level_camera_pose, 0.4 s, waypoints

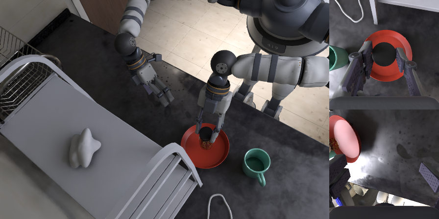R -138 828 495, 33 88 -35, -59 48 64, 120. L 18 785 337, -23 86 -45, -89 0 46, 41. Camera 1709, -13 87 47, 99 14 0
R465707374533588465441548564120 L505696334477586455411500546041

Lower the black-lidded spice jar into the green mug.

L523686326477586455411500546030
